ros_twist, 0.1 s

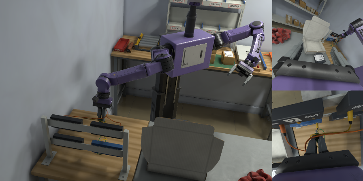R 268 -740 245, 24 -21 -95, -67 -74 0, 12. L 460 53 397, 31 -92 -25, -87 -38 32, 94. Base. Camera 1415 -1247 1222, -72 45 -53, 51 86 4

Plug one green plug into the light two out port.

right_twist: {linear: {x: 0.000, y: 0.000, z: 0.000}, angular: {x: 0.00, y: 0.00, z: 0.00}}
right_gripper: {position: 0.000}
left_twist: {linear: {x: 0.000, y: 0.000, z: 0.000}, angular: {x: 0.00, y: 0.00, z: 0.00}}
left_gripper: {position: 0.094}
cmd_vel: {linear: {x: 0.000, y: 0.000}, angular: {z: 0.00}}
